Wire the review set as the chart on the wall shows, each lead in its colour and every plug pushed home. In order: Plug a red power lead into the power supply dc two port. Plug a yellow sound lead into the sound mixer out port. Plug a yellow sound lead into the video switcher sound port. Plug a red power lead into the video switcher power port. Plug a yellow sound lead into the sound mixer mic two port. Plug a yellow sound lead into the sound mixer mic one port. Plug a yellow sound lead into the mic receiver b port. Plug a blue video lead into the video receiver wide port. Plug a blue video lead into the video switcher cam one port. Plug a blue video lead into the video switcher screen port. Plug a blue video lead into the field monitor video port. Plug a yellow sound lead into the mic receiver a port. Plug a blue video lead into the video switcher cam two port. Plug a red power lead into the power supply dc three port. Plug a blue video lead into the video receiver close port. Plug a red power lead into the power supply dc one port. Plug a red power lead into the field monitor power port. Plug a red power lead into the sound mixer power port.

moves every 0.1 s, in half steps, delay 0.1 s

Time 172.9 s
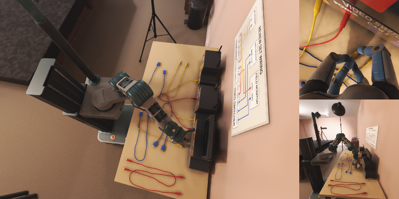C567 R523760291505599513452514413002t500490657i546500657m500511657r508500642e477653322

R500468500
R500474500
R500486500
hold
hold
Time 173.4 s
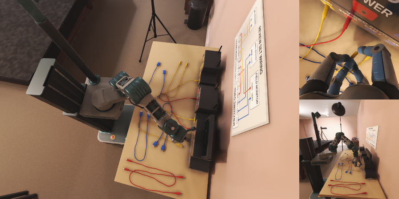C567 R523754291505599513452514413002t500490657i546500657m500511657r508500642e475651323

Rt500501500i496500501m500493497
Ri497500501m500492496
Rt500502500i497500501
Rt500504499i496500501m500492496
Rt500506498i495500501
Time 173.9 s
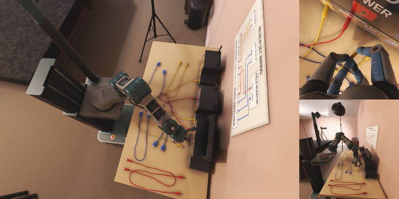C567 R523754291505599513452514413003t500489659i543500658m500510657r507500642e475651323

Rt500507496i495500500
Ri494500500
hold
Rt500501499i496500500
Rt500502499i497500500
